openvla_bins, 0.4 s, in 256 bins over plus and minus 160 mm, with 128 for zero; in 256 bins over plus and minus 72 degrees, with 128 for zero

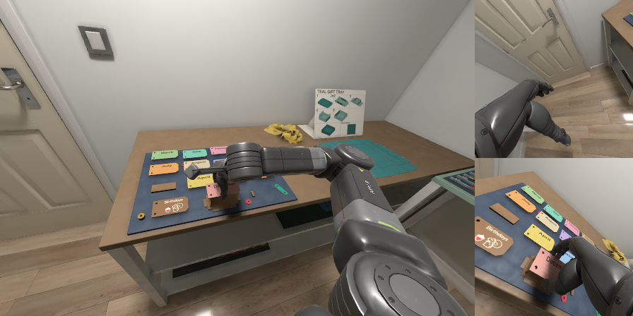R -54 97 512, -11 77 62, -30 -62 72, 53, tips 15 13 124, 24 81 125, 6 81 125, -10 43 56, -22 41 51. L -571 161 -6, -10 78 61, 60 54 -59, 96, tips 15 12 123, 21 -106 124, 4 -106 125, -13 -107 122, -28 -104 102. Base. Head -38 30. Camera 471, 11 -78 -61

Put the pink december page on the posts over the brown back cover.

128 131 130 128 128 128 102 128 128 128 128 128 128 128 128 128 128 128 128 128 128 128 128 128 128 128 128 128 255 128 128 128 128 128 128 128 128 128 128 128 128 128 128 128 128 128 128 128 128
